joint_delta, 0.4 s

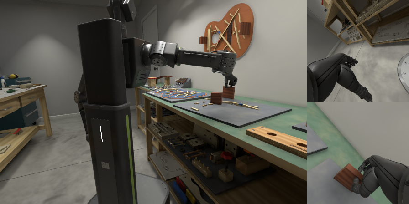R joints 50 74 -49 85 54 -63 47, 543 -536 868, 0 0 -100, 83 -55 0, 6, tips 15 26 90, 16 50 92, 6 37 53, -8 35 48, -18 35 43. L joints 8 43 -112 78 135 69 -31, 128 288 436, 6 5 -100, -98 -21 -7, 81, tips 13 10 103, 18 -89 104, 3 -90 105, -11 -90 102, -24 -88 86. Torso joints 641. Base. Camera -663 -513 1035, 88 42 -22, 42 -91 -5

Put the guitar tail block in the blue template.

R513515493584601540327494t501505498i501494497m500500500r500501499l501499500 L500500500501500500500500 B500500500
